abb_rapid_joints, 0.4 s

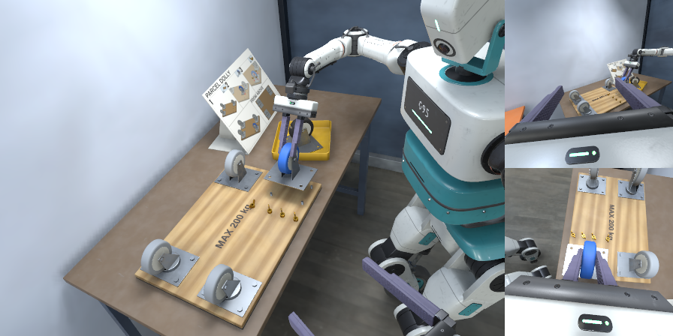R joints 59 76 -56 123 -89 66 -8, 442 -233 196, 32 42 -85, 80 -61 0, 30. L joints 10 71 21 81 -35 83 -62, 461 406 426, 46 -89 -7, -89 -46 3, 128. Torso joints 331. Base. Camera 536 686 919, 2 -77 -64, -98 10 -15
T_ROB_R: MoveAbsJ [59.2,76.1,-55.7,123.5,-89.1,65.7,-8.4], vmax, fine, tool0;
T_ROB_R: g_MoveTo 29.7;
T_ROB_L: MoveAbsJ [10.1,70.6,20.7,80.7,-34.6,82.6,-61.7], vmax, fine, tool0;
T_ROB_L: g_MoveTo 128.0;
Set_torso [330.6];
Set_base [0.0,0.0,0.0];

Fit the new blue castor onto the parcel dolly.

T_ROB_R: MoveAbsJ [56.9,74.9,-62.2,122.0,-93.3,59.0,-11.8], vmax, fine, tool0;
T_ROB_R: g_MoveTo 0.3;
T_ROB_L: MoveAbsJ [10.0,70.6,20.8,80.7,-34.5,82.7,-61.7], vmax, fine, tool0;
